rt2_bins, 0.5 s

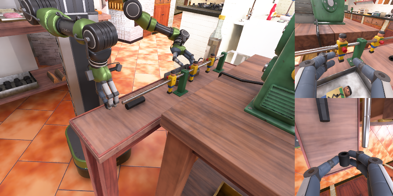R 530 -75 96, 33 7 -94, 92 17 34, 18, tips 0 -17 143, 12 18 146, -12 18 146. L 424 419 113, 91 -24 -34, -26 -97 0, 43, tips 0 31 145, 12 -29 147, -12 -29 147. Base. Camera 983 -238 466, -65 48 -58, 55 83 6

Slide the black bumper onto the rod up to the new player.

0 150 139 138 129 117 128 248 128 128 128 128 128 128 128 128 128 128 128 128 128 128 128 167 128 128 128 128 128 128 128 128 128 128 128 128
